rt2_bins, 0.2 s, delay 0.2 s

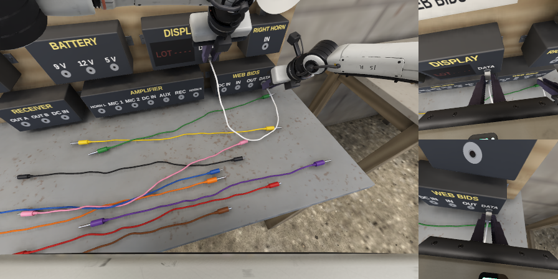R 717 -233 60, 62 17 -77, 26 -97 0, 17. L 655 -1 211, 61 17 -77, 26 -97 0, 17. Base. Head 0 54. Camera 142 0 480, 59 0 -80, 0 -100 0

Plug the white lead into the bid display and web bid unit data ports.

0 131 129 128 128 127 128 255 128 128 128 128 128 128 255 128 128 128 128 128
